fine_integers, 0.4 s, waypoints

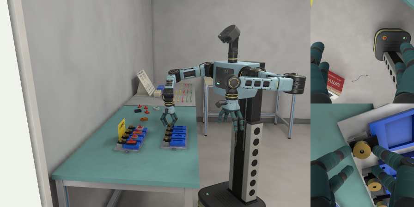R 487 -100 59, 0 0 -100, -68 74 0, 31, tips 19 -24 131, 19 23 131, -19 23 131, -19 -23 131. L 373 400 199, 0 0 -100, 0 -100 0, 112, tips 19 66 131, 19 -66 131, -19 -66 131, -19 66 131. Base. Camera 1151 1347 621, -35 -90 -25, -93 37 -3
48663,-9985,5899,-11411,29246,50,3085,1888,-2377,13139,1857,2327,13095,-1857,2332,13097,-1857,-2306,13089,37287,40026,19864,31410,23,-34,11170,1857,6610,13105,1857,-6608,13104,-1857,-6608,13104,-1857,6611,13103,0,0,0

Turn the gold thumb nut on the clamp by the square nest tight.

47784,-9384,5953,-19208,24839,34,911,1888,-1663,13142,1857,1827,13095,-1857,1832,13097,-1857,-1806,13089,37279,39995,19874,31410,22,-36,11170,1857,6610,13104,1857,-6608,13104,-1857,-6608,13104,-1857,6614,13101,4,19,1
